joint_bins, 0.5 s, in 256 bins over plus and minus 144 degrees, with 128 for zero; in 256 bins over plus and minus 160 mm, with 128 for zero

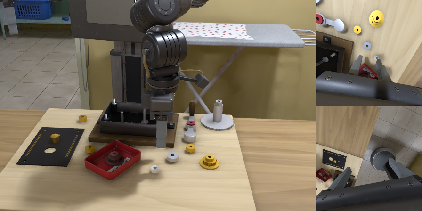R joints 144 23 -126 114 -59 40 -136, 457 -192 1138, 1 1 -100, -73 -68 -1, 110. L joints 109 21 -128 65 -68 30 -126, 649 298 962, 0 -1 -100, 98 19 0, 40. Torso joints 710. Base. Camera 1326 457 1390, -87 -22 -45, -25 97 1

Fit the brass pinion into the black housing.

128 128 128 128 128 128 128 255 128 137 126 130 129 125 125 93 128 128 128 128
